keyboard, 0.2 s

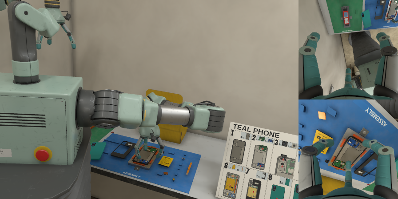R 38 608 1002, 0 100 -2, -94 1 33, 80, tips 0 -48 146, 41 25 147, -41 25 147. L -398 171 1110, 0 100 0, 100 0 7, 142, tips 0 82 147, 71 -41 147, -71 -41 147. Base. Camera 666, 2 33 94, 100 -7 0

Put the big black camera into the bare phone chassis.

R> d19 r2 w12 k3 z12 index 0 -1 0
